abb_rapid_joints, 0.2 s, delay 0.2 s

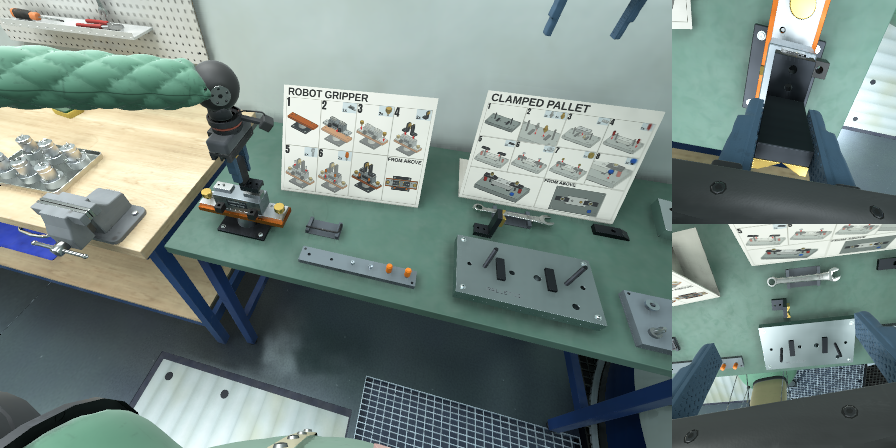R joints 99 48 -81 86 -85 106 -141, 860 -349 1329, 0 0 -100, 0 -100 0, 110. L joints 104 60 -115 117 90 -75 -41, 681 321 1051, 0 -1 -100, -99 11 0, 34. Torso joints 790. Base. Head 8 49. Camera 142 12 1545, 64 10 -76, 15 -99 0
T_ROB_R: MoveAbsJ [98.9,48.4,-81.0,86.4,-85.2,105.6,-140.9], vmax, fine, tool0;
T_ROB_R: g_MoveTo 110.0;
T_ROB_L: MoveAbsJ [103.6,60.4,-115.1,117.0,89.6,-74.6,-41.3], vmax, fine, tool0;
T_ROB_L: g_MoveTo 33.9;
Set_torso [789.9];
Set_base [0.0,0.0,0.0];
Set_head [8.5,49.3];

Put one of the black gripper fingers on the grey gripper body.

T_ROB_L: MoveAbsJ [102.9,60.2,-115.3,116.9,88.8,-74.4,-41.5], vmax, fine, tool0;
T_ROB_L: g_MoveTo 0.0;
Set_head [8.5,49.2];
